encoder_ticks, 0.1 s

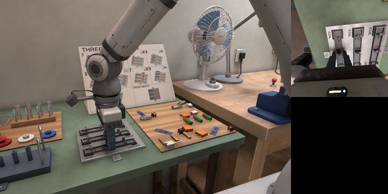R joints -47 25 112 0 43 -46, 387 354 864, 0 0 -100, 100 6 0, 22. Torso joints 417. Camera -95 420 1172, 89 -32 -33, -34 -94 0
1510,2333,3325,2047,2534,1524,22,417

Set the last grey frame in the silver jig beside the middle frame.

1509,2334,3327,2047,2532,1525,34,417
